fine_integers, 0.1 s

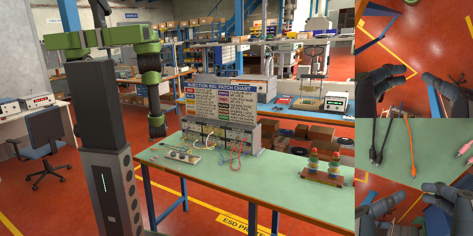R 444 21 83, -7 27 -96, -97 -25 0, 26, tips 0 -22 130, 12 21 130, -12 21 131. L 372 319 135, 25 11 -96, -42 91 0, 27, tips 0 23 129, 12 -21 131, -12 -21 131. Base. Camera -1069 -805 838, 88 35 -33, 34 -94 -9
44424,2115,8335,-23329,18131,3292,2640,0,-2230,12956,1152,2133,13019,-1152,2108,13111,37187,31922,13509,-6201,27999,831,2699,0,2273,12947,1152,-2130,13087,-1151,-2142,13085,0,0,0

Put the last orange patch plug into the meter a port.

44438,1948,4467,-23302,18123,3245,2626,0,-2210,12949,1152,2197,13012,-1152,2098,13119,37204,31912,13506,-6200,27999,832,2684,0,2267,12953,1152,-2120,13095,-1151,-2132,13093,-5,12,1
